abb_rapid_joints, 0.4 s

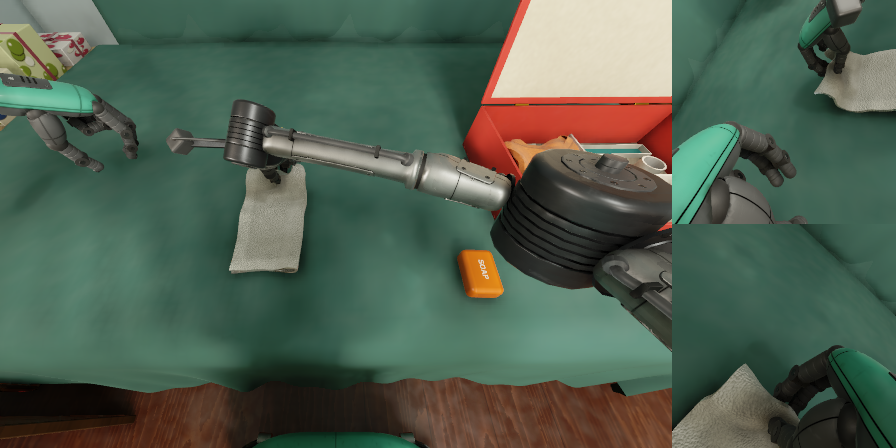R joints 102 2 -86 75 34 -78 77, 669 117 48, 6 0 -100, 100 0 6, 2, tips 17 42 121, 24 60 126, 5 59 125, -10 43 56, -22 41 51. L joints 85 75 -49 94 102 -68 -34, 618 359 148, 0 0 -100, -69 73 0, 34, tips 15 -23 125, 24 -71 125, 7 -72 126, -10 -40 66, -22 -39 59. Torso joints 21. Base. Head 0 27. Camera 295 0 436, 56 0 -83, 0 -100 0
T_ROB_R: MoveAbsJ [102.3,2.0,-85.8,74.6,34.2,-77.8,77.2], vmax, fine, tool0;
T_ROB_R: g_MoveTo 2.2;
T_ROB_R: Set_thumb [16.6,42.4,121.5];
T_ROB_R: Set_index [23.9,60.3,125.6];
T_ROB_R: Set_middle [5.2,58.8,124.6];
T_ROB_R: Set_ring [-9.7,43.1,56.1];
T_ROB_R: Set_little [-21.8,41.4,51.3];
T_ROB_L: MoveAbsJ [85.3,75.4,-48.8,93.5,102.4,-67.6,-34.4], vmax, fine, tool0;
T_ROB_L: g_MoveTo 33.6;
T_ROB_L: Set_thumb [14.6,-22.9,124.6];
T_ROB_L: Set_index [23.9,-71.2,125.2];
T_ROB_L: Set_middle [6.6,-71.7,125.5];
T_ROB_L: Set_ring [-10.2,-40.4,65.7];
T_ROB_L: Set_little [-21.6,-39.0,59.1];
Set_torso [21.3];
Set_base [0.0,0.0,0.0];
Set_head [-0.1,27.4];

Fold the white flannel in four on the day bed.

T_ROB_R: MoveAbsJ [103.4,3.9,-87.2,83.0,29.4,-82.1,82.3], vmax, fine, tool0;
T_ROB_R: g_MoveTo 0.0;
T_ROB_R: Set_thumb [19.3,66.9,109.0];
T_ROB_R: Set_index [20.7,42.2,118.3];
T_ROB_R: Set_middle [5.1,43.5,116.7];
T_ROB_R: Set_ring [-9.8,43.3,56.0];
T_ROB_R: Set_little [-21.5,41.4,51.3];
T_ROB_L: MoveAbsJ [85.2,75.3,-48.8,93.5,102.4,-67.6,-34.5], vmax, fine, tool0;
T_ROB_L: g_MoveTo 33.7;
T_ROB_L: Set_thumb [14.8,-22.6,124.6];
T_ROB_L: Set_index [23.8,-71.2,125.2];
T_ROB_L: Set_ring [-10.3,-40.5,64.8];
T_ROB_L: Set_little [-21.4,-39.0,59.2];
